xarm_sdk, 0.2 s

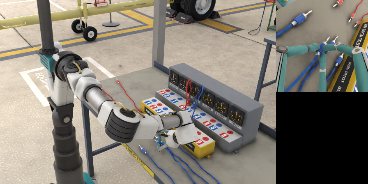R 367 -377 43, 10 72 -68, 91 21 36, 10, tips 0 -13 199, 7 4 198, -11 8 199. Base. Camera -407 -1311 1020, 49 72 -49, 83 -56 1
arm.set_servo_cartesian([367.2, -377.1, 43.0, 152.4, -39.4, 121.7])
arm.set_gripper_position(51)
arm.move_thumb(0.0, -12.8, 198.7)
arm.move_index(6.9, 4.4, 197.8)
arm.move_middle(-11.1, 8.4, 199.2)
base.move(0.0, 0.0, 0.0)

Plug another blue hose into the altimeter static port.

arm.set_servo_cartesian([368.9, -340.6, 116.2, 150.3, -38.1, 124.7])
arm.set_gripper_position(0)
arm.move_thumb(0.0, -6.8, 196.6)
arm.move_index(5.7, 3.1, 197.3)
arm.move_middle(-5.0, 0.9, 196.1)
base.move(-0.1, 0.1, 0.0)
